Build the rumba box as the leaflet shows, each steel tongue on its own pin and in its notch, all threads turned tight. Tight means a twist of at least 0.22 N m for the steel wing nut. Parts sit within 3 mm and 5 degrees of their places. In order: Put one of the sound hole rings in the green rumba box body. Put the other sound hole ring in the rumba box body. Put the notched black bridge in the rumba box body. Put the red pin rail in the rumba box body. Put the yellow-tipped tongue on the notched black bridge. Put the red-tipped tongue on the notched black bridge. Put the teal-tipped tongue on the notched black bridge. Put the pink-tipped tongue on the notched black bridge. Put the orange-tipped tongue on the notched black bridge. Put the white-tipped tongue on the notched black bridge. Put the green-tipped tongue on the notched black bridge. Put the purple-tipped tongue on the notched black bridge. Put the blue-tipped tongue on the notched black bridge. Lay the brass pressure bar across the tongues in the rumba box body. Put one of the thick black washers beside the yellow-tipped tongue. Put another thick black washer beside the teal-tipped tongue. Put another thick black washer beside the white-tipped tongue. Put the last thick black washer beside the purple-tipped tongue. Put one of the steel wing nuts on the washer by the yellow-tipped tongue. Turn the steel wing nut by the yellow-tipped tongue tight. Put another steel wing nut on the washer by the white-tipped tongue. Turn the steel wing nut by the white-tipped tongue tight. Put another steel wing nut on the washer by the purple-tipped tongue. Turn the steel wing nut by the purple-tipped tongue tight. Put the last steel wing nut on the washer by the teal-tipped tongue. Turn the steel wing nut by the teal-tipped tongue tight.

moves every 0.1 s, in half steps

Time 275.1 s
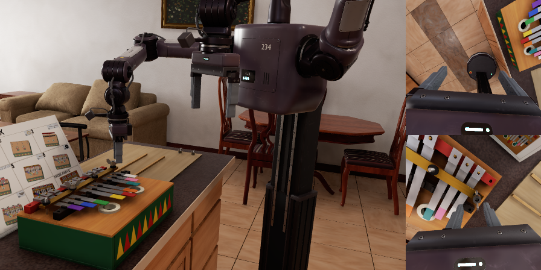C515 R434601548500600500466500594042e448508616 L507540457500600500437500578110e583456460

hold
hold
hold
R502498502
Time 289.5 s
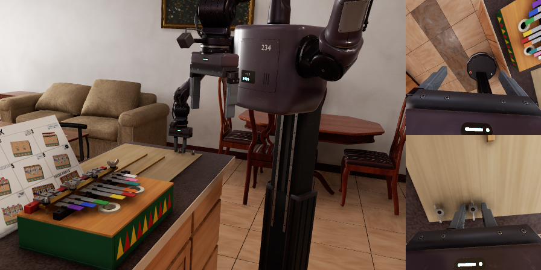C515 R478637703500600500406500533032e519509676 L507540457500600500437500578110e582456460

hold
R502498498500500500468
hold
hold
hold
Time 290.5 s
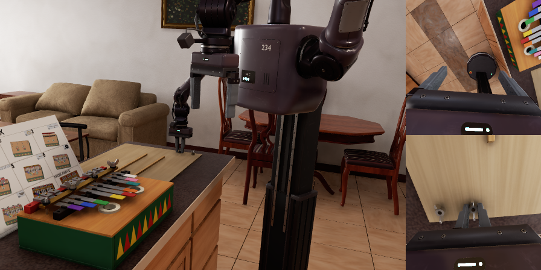C515 R478637703500600500405500533017e519509676 L507540457500600500437500578110e582456460

R496470483
R491466454500498500500
R481468424500494500500
R473470407500494500500
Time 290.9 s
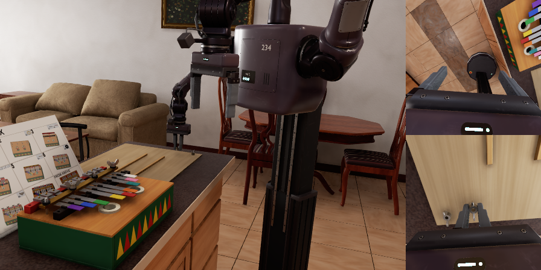C515 R475631693500600500405500531017e521503676 L507540457500600500437500578110e582456460

R472470403500494500500e504488499
R472472403500494500500e498496500
R472472403500494500500e490496500
R472472403500494500500e480498499
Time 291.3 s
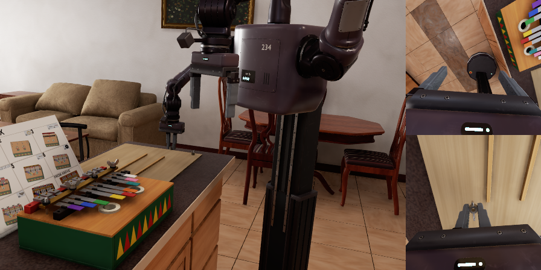C515 R469624672500600501404500526017e521501676 L507540457500600500437500578110e582456460

R472472401498494500500e474504498
R474470401498494500500e470506500
R472468401500494500500e460512498
R472472401500494500500e448516494
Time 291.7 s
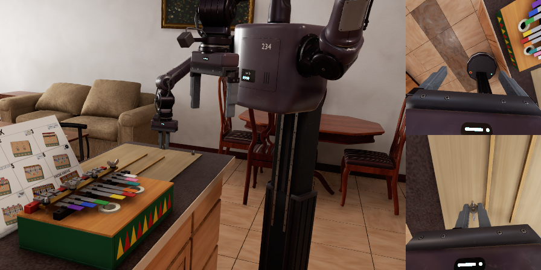C515 R463619653500600500403500523017e514502676 L507540457500600500437500578110e582456460

R472472403500494500500e443518491
R474470403500494500500e437514489
R472470403500494500500e428518483
R472470403500494500500
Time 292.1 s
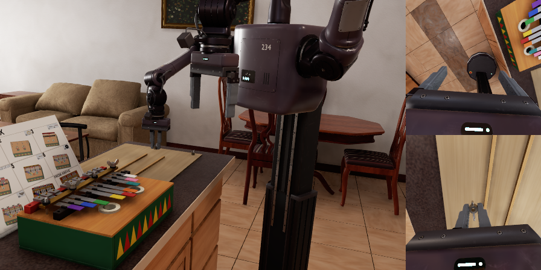C515 R455612628500600500402500517017e501505673 L507540457500600500437500578110e582456460

R472472403500494500500
R472472401498494500500
R472470401498494500500
R474470401500494500500
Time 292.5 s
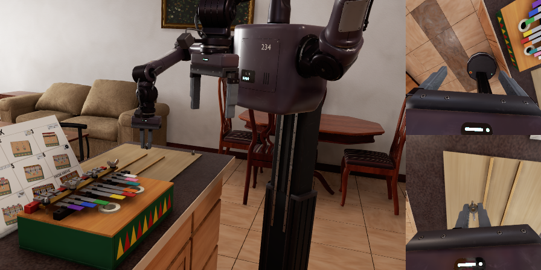C515 R448606606500600500401500513017e483508665 L507540457500600500437500578110e582456460

R474470403500494500500
R472470403500494500500
R472470401500494500500
R474470403500494502500
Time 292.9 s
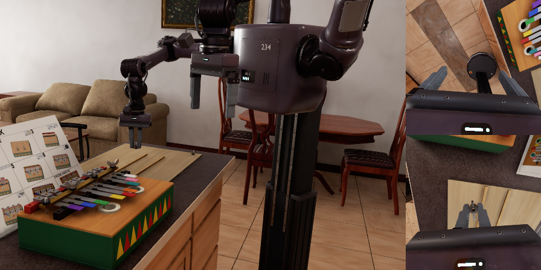C515 R441600585500600500400500508017e465509650 L507540457500600500437500578110e583456460

R474470403500494502500e438492416
R474474401500494500500e441486408
R473476399500494500500e448478401
R472482401500494500500e459464399
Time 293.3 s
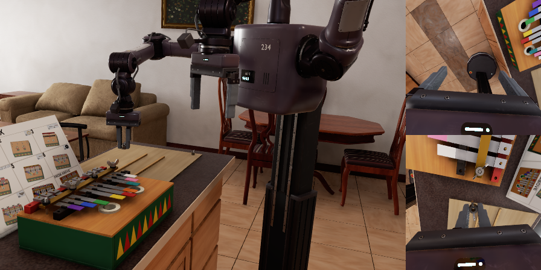C515 R435594563500600501400500504017e453506631 L507540457500600500437500578110e583456460

R473488399498494502500e468454390
R472494401500496502500e477458383
R472498401500496502500e485474383
R470506401498496502500
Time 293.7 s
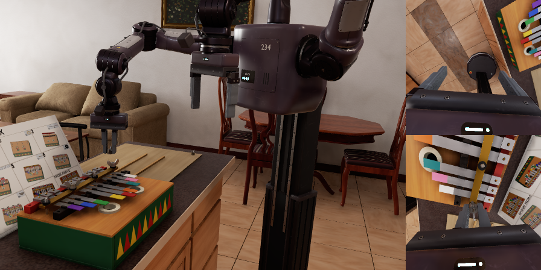C515 R428593540500600501400500500017e448498607 L507540457500600500437500578110e583456460

R472510403498496500500
R478508418
R485506437
R493504467500500502500
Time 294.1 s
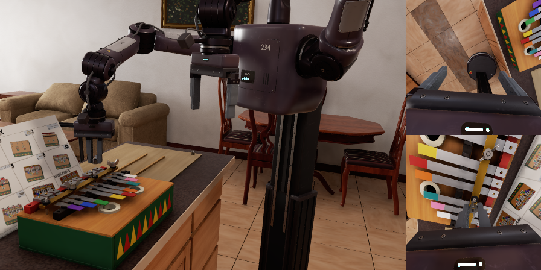C515 R422595522500600500400500498017e448500587 L507540457500600500437500578110e583456460

hold
hold
hold
R502498502
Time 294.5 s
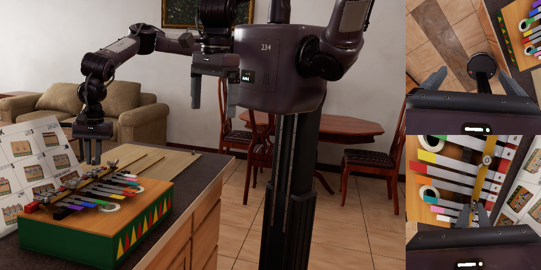C515 R422596521500600500400500498017e449501586 L508540457500600500437500578110e583456460

hold
R502500500
R500500502
hold
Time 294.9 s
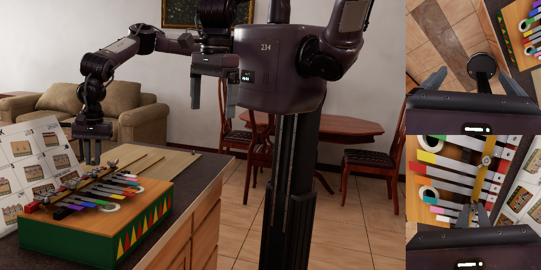C515 R421596520500600500400500498017e449501585 L507540457500600500437500578110e583456460

hold
hold
hold
B502501500
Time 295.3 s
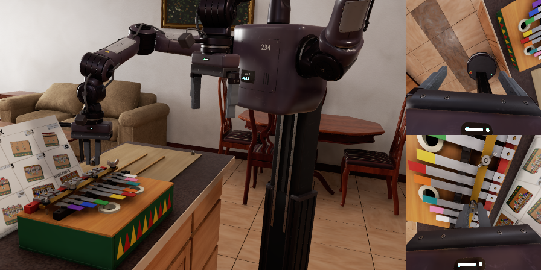C515 R421596521500600500400500498017e449501585 L507540457500600500437500578110e583456460

B508505500
B517511500
B525516500
B532520500
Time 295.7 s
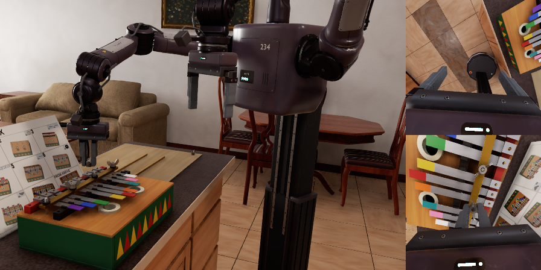C515 R419595514500600500400500498017e446501577 L505540451500600500437500578110e580456452

B537523500
B540525500
B540525500
B538524500
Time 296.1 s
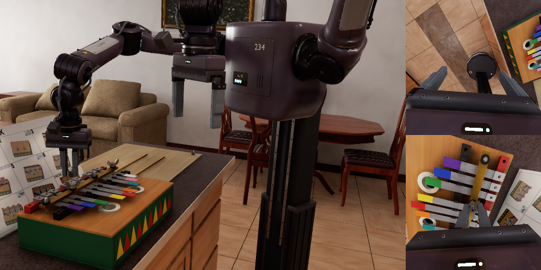C515 R412596493500600500400500498017e440501559 L498541430500600500437500578110e574456433

B534522500
B528518500
B522513500
B514509500
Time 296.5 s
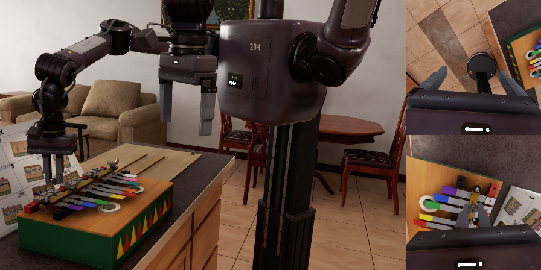C515 R407596479500600500400500498017e435501545 L493540415500600500437500578110e569456419

hold
hold
hold
hold
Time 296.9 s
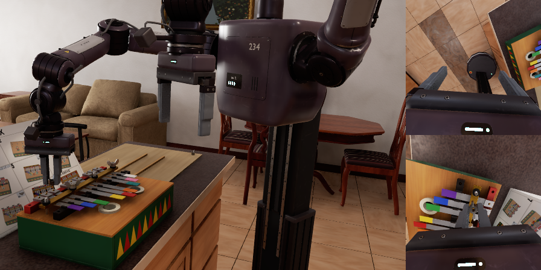C515 R407595478499600500400499498017e434501544 L493540415500600500437500578110e569456417

L498502498
hold
hold
hold
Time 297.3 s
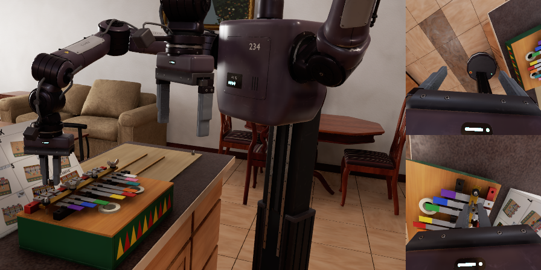C515 R407596478500600500400500498017e434501543 L493540414500600500437500578110e568456417

hold
hold
R499498494
R493498481
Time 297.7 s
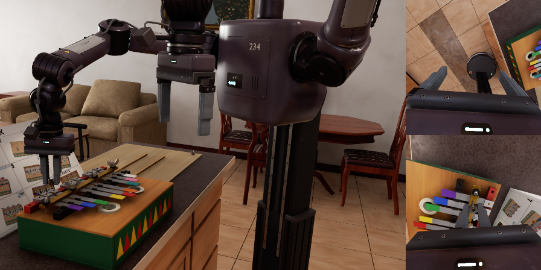C515 R407596477500600500400500498017e434501542 L493540415500600500437500578110e569456417

R492500474
R491500476
R496498487
hold
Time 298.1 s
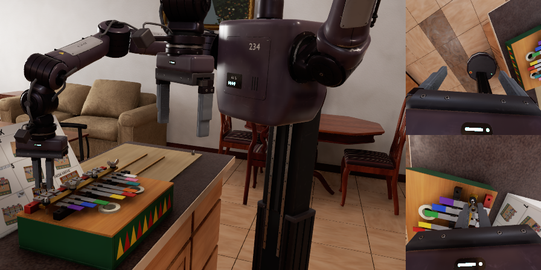C515 R404596472500600500400500498017e436502536 L493540414500600500437500578110e568456417

hold
hold
hold
hold
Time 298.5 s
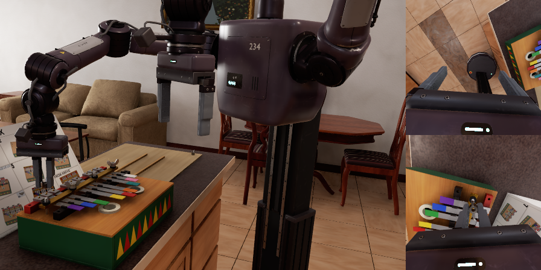C515 R405596473500600500400500498017e436502536 L493540415500600500437500578110e568456417

R504514501
R504526503
R503528505
R504524503
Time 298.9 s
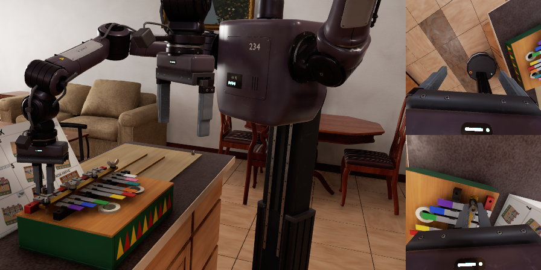C515 R405600473500600500400500498017e436504536 L493540414500600500437500578110e568456417

R504518503
R504512503
R504512503
R504516503
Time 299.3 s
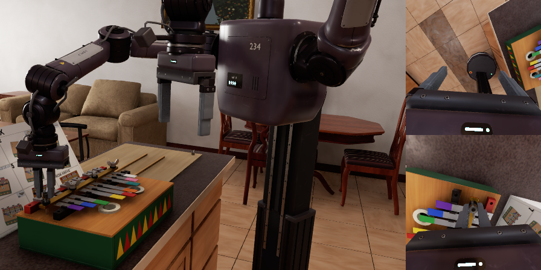C515 R405603473499600500400499498017e436506535 L493540415500600500437500578110e568456417

R503518505
hold
hold
R502502502
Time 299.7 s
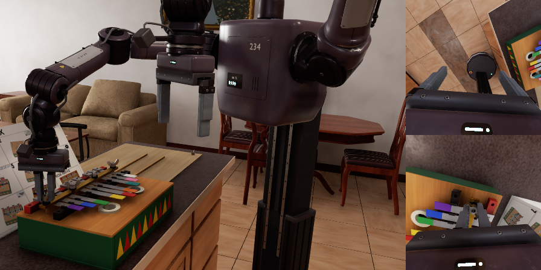C515 R405605473500600500400500498016e436507535 L493540414500600500437500578110e568456417

R502500502500508500500
R500500502500546500500
R500500502500586500500
R500500502500604502500e501522494
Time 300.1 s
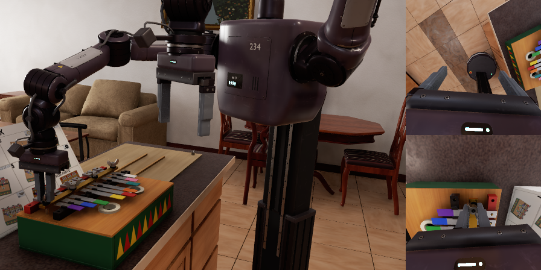C515 R405605473500600500405500531016e436509535 L493540415500600500437500578110e568456417

R500500502500608502500
R502500502500608500500e503508490
R502500502500600500526
R502500500500562500500
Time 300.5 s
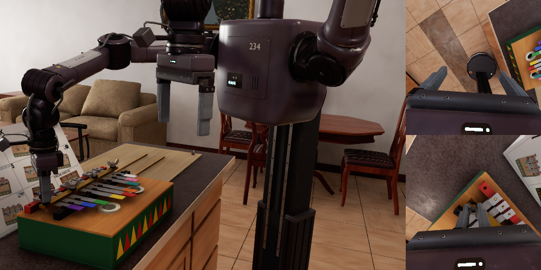C515 R405605473500600501448499585016e436511535 L493540415500600500437500578110e568456417

R502500500500522500500
hold
hold
hold
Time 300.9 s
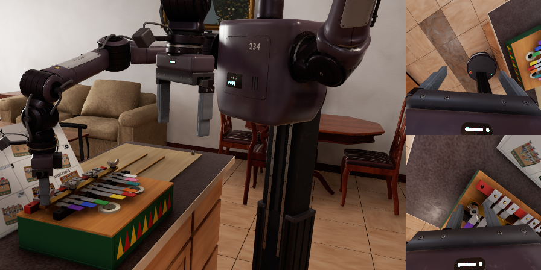C515 R405605473500600501464499593042e436512535 L493540414500600500437500578110e568456417

R506494503
R520482501
R535474499e497482504
R526480500e500484500
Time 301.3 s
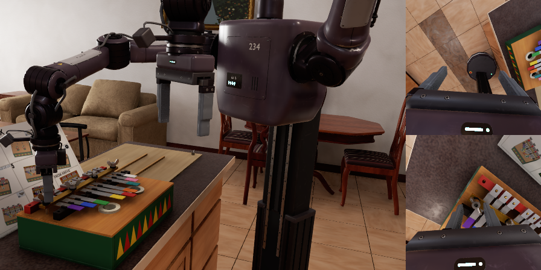C515 R407603472500600501464499593042e435510537 L493540414500600500437500578110e569456417

Re503494492
hold
hold
hold
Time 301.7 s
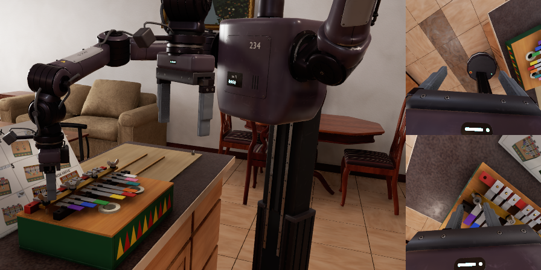C515 R409602472500600501464499593042e435509537 L493540414500600500437500578110e568456417

hold
R504496503
R506496503
hold
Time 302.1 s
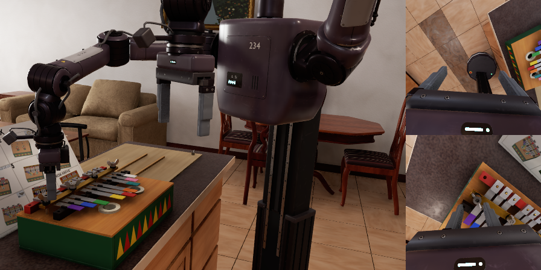C515 R409601472500600501464499593042e435509537 L493540415500600500437500578110e568456417

hold
hold
R519498495498486500500
R534498487498474502500
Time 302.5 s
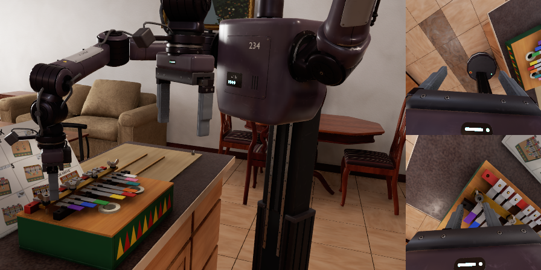C515 R411601472500600500460500592042e435509538 L493540414500600500437500578110e568456417

R534498477500468502500e508490473
R521498467500468500500e515484454
R490496462498468500500e518490444
R461498466500468500500e525500439 Le490502500
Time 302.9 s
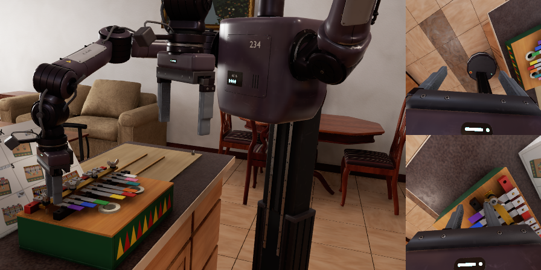C515 R412601465500600500437500578042e437506531 L493540415500600500437500578110e568455417

R456502485500468500500
R463498507500468500500
R472494528498468502500
R483498546500468502500
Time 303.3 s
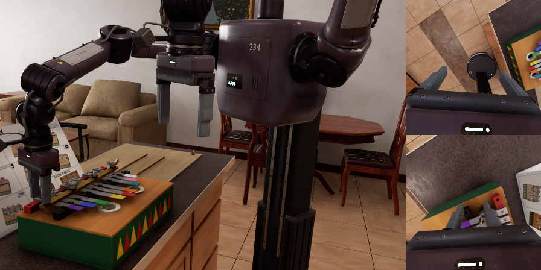C515 R405601466500600500420500560042e439505528 L493540414500600500437500578110e569456417

R509500560500468500500
R535500564500468500500
R547500550500468500500
R548500527500468500500
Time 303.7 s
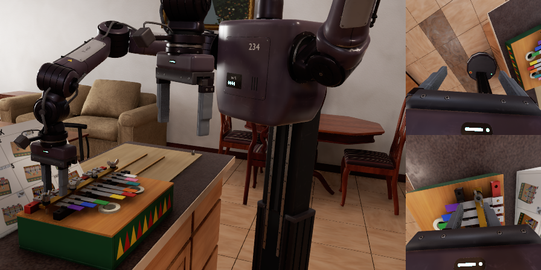C515 R410601476500600499409500541042e435502541 L493540415500600500437500578110e569456417

R544500503502468500500
R537500483502468498500
R518498460500468498500
R496498447500468500500
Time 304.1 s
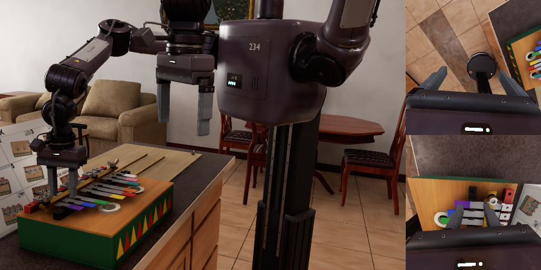C515 R416602472500600500401500515042e435501539 L493540415500600500437500578110e568456417

R480498457500468500500
R473498476498468500500 L502500500
R465500501498468502500
R461498520498468502500
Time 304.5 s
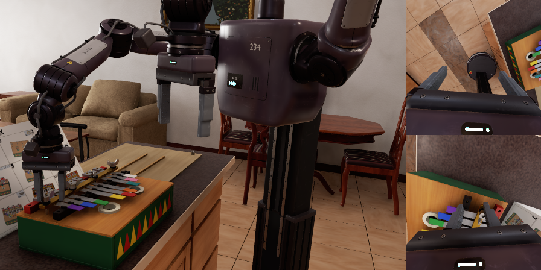C515 R410602467500600500401500490042e438501531 L493540414500600500437500578110e568456417

R471498548500468500500
R487500571500468500500
R504500567500470500500
R518500553500470500500e490496541
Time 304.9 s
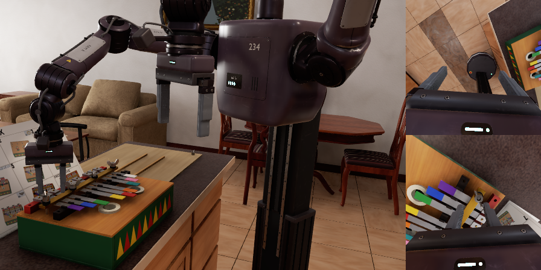C515 R407602478501600499405500469042e435498541 L493540414500600500437500578110e568456417

R531498533500468500500e494504529
R540498514502468500500e496508514
R541498482502468500500e503504480
R533500454500468500500e509502453
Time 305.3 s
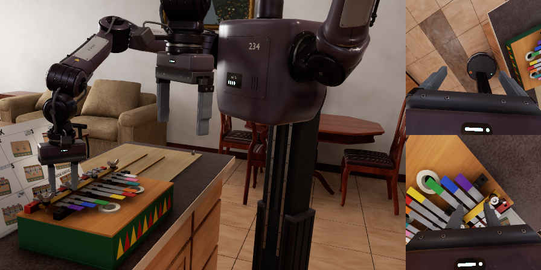C515 R414602480500600500417500444042e434498545 L493540415500600500437500578110e568456417

R514500449500468500500e512504445
R496498459500468500500e514500449
R478498472498468500500
R462496484498468500500
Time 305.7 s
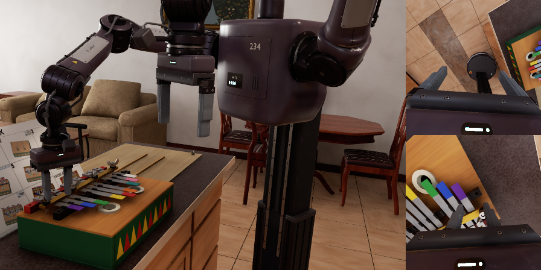C515 R413602473500600500431500428041e436498536 L493540414500600500437500578110e568456417

R449498515500468500500e501518490
R447498541500468502500e491524519
R460500553498468502500
R480500552498468500500
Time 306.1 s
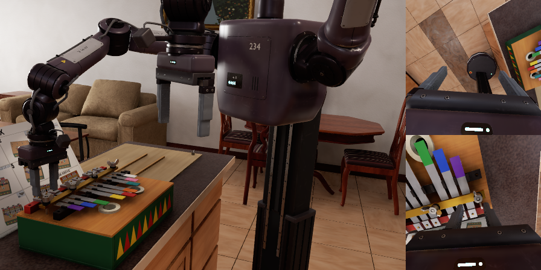C515 R403602478500600500451500413042e435500539 L493540414500600500437500578110e568456417

R505500547500468500500e494498529
R523498536502468500500e494502529
R542498514502468500500e495506518
R552498488500468500500e501500494
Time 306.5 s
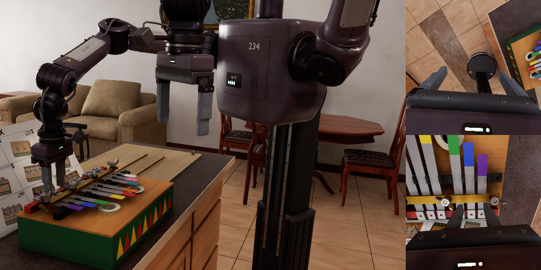C515 R406602485500600500474500403042e434500547 L493540415500600500437500578110e568456417

R543500472500468500500e506494471
R525498465500468500500e508498461
R502496462500468500500
R484498461500468500500
